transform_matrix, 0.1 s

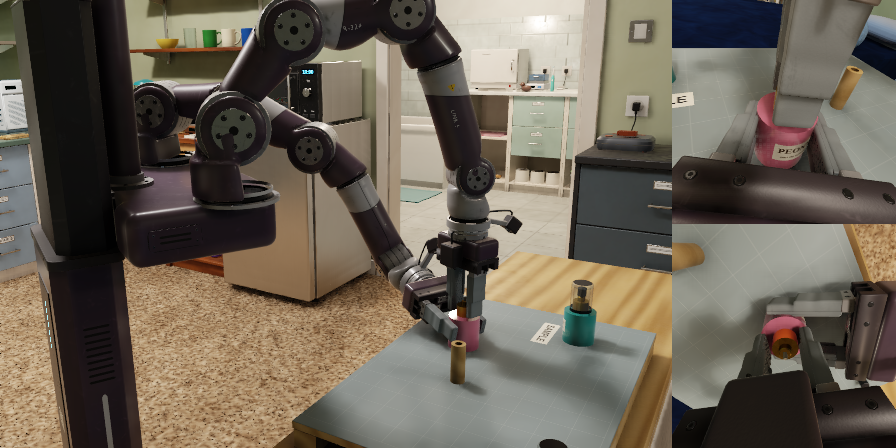R 406 -316 773, 0 1 -100, -6 100 1, 33. L 406 -318 734, -3 -97 -24, -100 4 -1, 50. Base. Camera -282 -1084 1189, 48 84 -26, 86 -50 -2
right matrix: -0.998 -0.060 0.001 0.406 -0.060 0.998 0.007 -0.316 -0.001 0.007 -1.000 0.773; gripper: 0.033
left matrix: -0.017 -0.999 -0.034 0.406 -0.239 0.038 -0.970 -0.318 0.971 -0.009 -0.239 0.734; gripper: 0.050
base: 0.000 0.000 0.000

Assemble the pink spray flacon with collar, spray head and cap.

right matrix: -0.986 -0.164 0.006 0.406 -0.164 0.986 0.004 -0.315 -0.007 0.003 -1.000 0.773; gripper: 0.040
left matrix: -0.021 -0.999 -0.033 0.406 -0.241 0.037 -0.970 -0.317 0.970 -0.012 -0.241 0.734; gripper: 0.042
